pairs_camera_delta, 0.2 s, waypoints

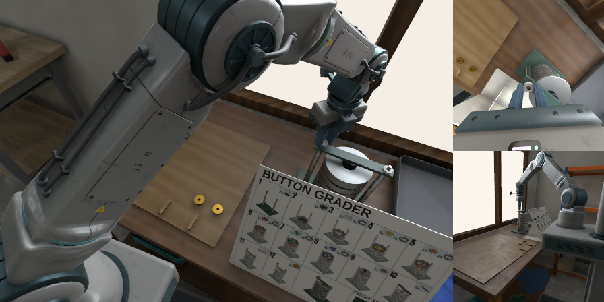R 246 -27 672, -1 62 78, 96 -22 19, 21. Base. Camera 753, 2 -62 -78

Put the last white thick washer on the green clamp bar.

position x=+0 y=+4 z=+6 grip=-21 | base forward=+0 left=+0 turn_left=+0.0
